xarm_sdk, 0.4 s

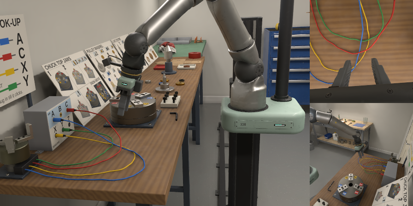R 408 -431 147, 0 -28 -96, -100 0 0, 40. Camera 1409 -103 484, -93 -20 -29, -20 98 -5
arm.set_servo_cartesian([407.8, -431.2, 146.9, 179.7, -16.0, -89.7])
arm.set_gripper_position(306)

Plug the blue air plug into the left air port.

finish()
